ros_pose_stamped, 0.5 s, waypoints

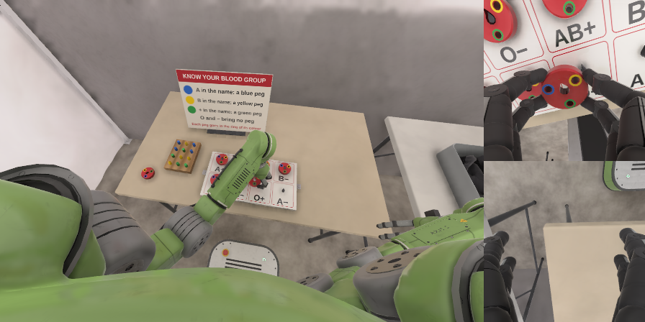R 270 -527 109, 0 0 -100, 1 100 0, 126, tips 18 -74 147, 18 74 147, -18 74 147, -18 -74 147. L 409 6 80, 0 1 -100, -32 -95 -1, 39, tips 19 27 145, 18 -27 146, -18 -28 146, -18 28 145. Base. Camera 97 10 765, 49 8 -87, 16 -99 0
right_pose: {position: {x: 0.2702, y: -0.5271, z: 0.1094}, orientation: {x: -0.003, y: -1.000, z: -0.001, w: 0.000}}
right_gripper: {position: 0.1261}
right_thumb: {thumb_x: 0.0184, thumb_y: -0.0739, thumb_z: 0.1467}
right_index: {index_x: 0.0184, index_y: 0.0737, index_z: 0.1467}
right_middle: {middle_x: -0.0184, middle_y: 0.0737, middle_z: 0.1467}
right_ring: {ring_x: -0.0184, ring_y: -0.0737, ring_z: 0.1467}
left_pose: {position: {x: 0.4087, y: 0.0061, z: 0.0800}, orientation: {x: -0.986, y: 0.164, z: 0.001, w: 0.004}}
left_gripper: {position: 0.0388}
left_thumb: {thumb_x: 0.0193, thumb_y: 0.0274, thumb_z: 0.1451}
left_index: {index_x: 0.0184, index_y: -0.0274, index_z: 0.1457}
left_middle: {middle_x: -0.0184, middle_y: -0.0278, middle_z: 0.1458}
left_ring: {ring_x: -0.0184, ring_y: 0.0280, ring_z: 0.1455}
base: {forward: 0.0000, left: 0.0000, turn_left: 0.000}

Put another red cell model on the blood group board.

right_pose: {position: {x: 0.2703, y: -0.5272, z: 0.1093}, orientation: {x: -0.003, y: -1.000, z: -0.002, w: 0.000}}
left_pose: {position: {x: 0.4015, y: -0.0260, z: 0.0540}, orientation: {x: -0.982, y: 0.190, z: 0.000, w: 0.000}}
left_gripper: {position: 0.0235}
left_thumb: {thumb_x: 0.0184, thumb_y: 0.0014, thumb_z: 0.1351}
left_index: {index_x: 0.0194, index_y: 0.0106, index_z: 0.1287}
left_middle: {middle_x: -0.0174, middle_y: 0.0111, middle_z: 0.1278}
left_ring: {ring_x: -0.0174, ring_y: -0.0110, ring_z: 0.1285}
